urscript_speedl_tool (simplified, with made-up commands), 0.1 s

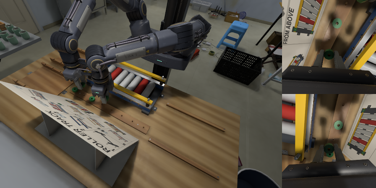R -264 495 448, 0 100 0, -18 0 -98, 29. L -133 498 371, 0 100 0, 15 0 99, 29. Camera 1372, 5 77 63, 100 -7 0

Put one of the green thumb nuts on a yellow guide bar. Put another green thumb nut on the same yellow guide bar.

right: speedl(in_tool([0.003, -0.054, -0.085, 0.00, 0.02, -1.11]), a=5)
right: rq_move(254)
left: speedl(in_tool([-0.089, -0.014, -0.065, 0.02, -0.01, -1.24]), a=5)
left: rq_move(255)
